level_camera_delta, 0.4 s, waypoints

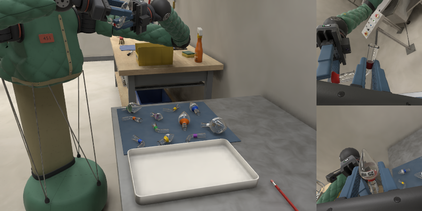R -107 48 909, 83 20 53, 36 53 -77, 35. L -143 101 954, -72 19 -66, -7 94 35, 13. Camera 488, 0 39 92, 100 0 0

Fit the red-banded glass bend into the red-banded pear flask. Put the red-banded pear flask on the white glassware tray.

R500500500499500500465 L506488495500500500487
